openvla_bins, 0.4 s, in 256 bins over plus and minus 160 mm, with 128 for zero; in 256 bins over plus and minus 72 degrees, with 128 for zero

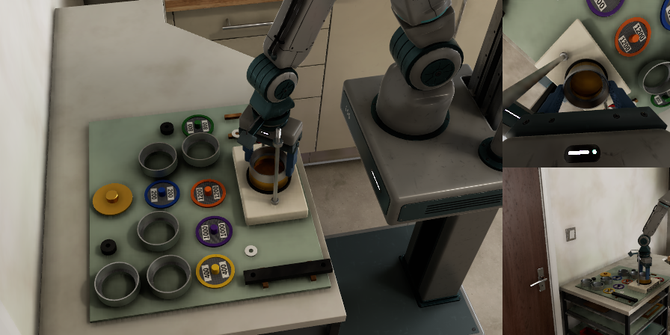R 36 -11 1283, 0 65 76, -90 -33 28, 79. Base. Camera 1059, 0 -65 -76

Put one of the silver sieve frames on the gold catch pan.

128 128 128 128 127 127 226 128 128 128
